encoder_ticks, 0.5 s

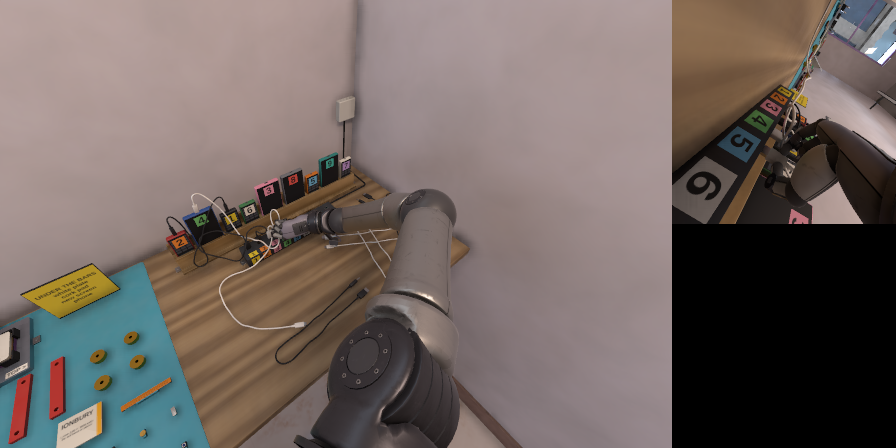R joints 49 88 88 76 -138 42 -32, 486 -489 909, 89 -29 -36, 34 94 8, 5, tips 15 26 91, 16 50 92, 5 38 53, -8 36 47. Torso joints 819. Base. Head -63 46. Camera 86 -74 1493, 31 -61 -72, -89 -45 0
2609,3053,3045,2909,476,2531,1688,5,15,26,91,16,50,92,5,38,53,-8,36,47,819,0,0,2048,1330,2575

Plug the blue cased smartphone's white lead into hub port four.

2613,3047,3043,2906,462,2513,1689,0,16,38,85,17,38,85,5,38,53,-8,36,47,819,0,0,2048,1330,2575
